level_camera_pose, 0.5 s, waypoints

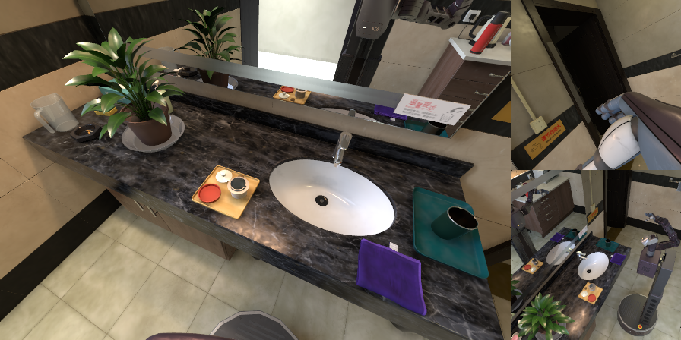R 481 85 -97, 23 36 91, 97 -15 -19, 81, tips 13 -10 103, 18 89 104, 3 90 105, -11 90 102, -24 88 86. Base. Head 21 49. Camera 635, 0 75 66, 100 0 0
R620521226523536591597485481081t500500500i500500500m500500500r500500500l500500500 B500500500 E500500

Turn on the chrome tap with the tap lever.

B511499669 E498500
